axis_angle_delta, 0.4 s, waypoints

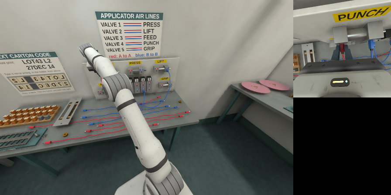R 811 68 279, 45 -17 -88, -34 -94 0, 15. Base. Head -29 37. Camera 1 108 601, 70 -39 -60, -49 -87 0

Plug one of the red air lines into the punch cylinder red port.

position: -0.3 0.1 0.1; rotation: 0.49 0.87 0.02 0.5; gripper: 2.6
